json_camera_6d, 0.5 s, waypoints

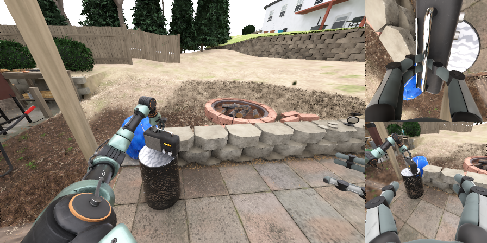R 426 132 334, -55 -19 81, 83 -27 49, 113, tips 0 -65 146, 12 64 147, -12 65 147. L -149 56 818, 16 66 74, -39 73 -56, 4, tips 0 9 145, 12 -12 147, -12 -12 146. Head 40 28. Camera 1107, 0 -88 -47
{"right": {"position": [0.426, 0.132, 0.334], "rotation": [-0.121, -0.944, -0.307, 0.828, -0.266, 0.494], "gripper": 0.113, "thumb": [0.000, -0.065, 0.146], "index": [0.012, 0.064, 0.147], "middle": [-0.012, 0.065, 0.147]}, "left": {"position": [-0.149, 0.056, 0.818], "rotation": [0.908, 0.198, -0.371, -0.389, 0.728, -0.564], "gripper": 0.004, "thumb": [0.000, 0.009, 0.145], "index": [0.012, -0.012, 0.147], "middle": [-0.012, -0.012, 0.146]}, "head": [0.698, 0.489]}

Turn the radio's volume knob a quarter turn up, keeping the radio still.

{"right": {"position": [0.426, 0.132, 0.333], "rotation": [-0.119, -0.943, -0.309, 0.828, -0.267, 0.494], "gripper": 0.113, "thumb": [0.000, -0.065, 0.146], "index": [0.012, 0.065, 0.147], "middle": [-0.012, 0.065, 0.147]}, "left": {"position": [-0.180, 0.054, 0.814], "rotation": [0.908, 0.198, -0.370, -0.389, 0.729, -0.563], "gripper": 0.000, "thumb": [0.000, -0.011, 0.134], "index": [0.012, 0.004, 0.139], "middle": [-0.012, 0.003, 0.140]}, "head": [0.698, 0.489]}
